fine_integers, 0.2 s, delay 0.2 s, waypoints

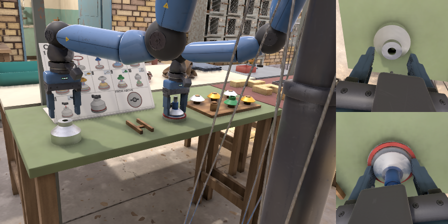R 412 4 35, 0 -1 -100, 0 -100 1, 69. L 406 424 93, 0 0 -100, 0 -100 0, 64. Base. Camera -408 623 379, 77 -55 -33, -56 -82 6
41151,425,3491,31360,8,-54,6911,40603,42441,9326,-31408,-9,30,6396,0,0,0

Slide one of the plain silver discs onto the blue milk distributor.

41142,429,3385,31415,0,-2,8411,40562,42507,9303,-31409,-17,-10,6396,-1,10,0
